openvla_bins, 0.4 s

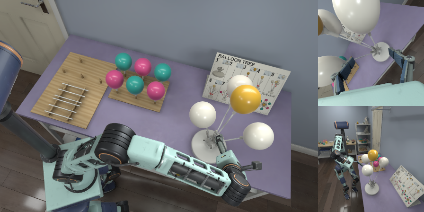R 275 178 895, 23 -20 95, 53 84 5, 118. Base. Camera 1225, 5 -49 -87

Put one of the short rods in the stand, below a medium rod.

70 137 178 106 88 156 166 128 128 128
